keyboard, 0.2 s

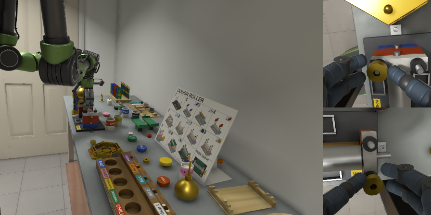R -341 327 1098, 11 98 -17, 50 -20 -84, 20, tips 0 -21 146, 12 13 146, -12 18 146. L -422 333 1245, -18 98 -1, 95 17 24, 24, tips 0 21 145, 12 -20 146, -12 -21 146. Base. Camera 456, 3 26 96, 100 -10 0

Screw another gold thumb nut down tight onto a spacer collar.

R> d11 r4 s21 k3 q5 l2 z5 thumb 0 -4 0 index 0 4 0 middle 0 3 0 L> a1 f3 w1 i1 q14 l7 x3 thumb 0 4 1 index 0 2 0 middle 0 2 1
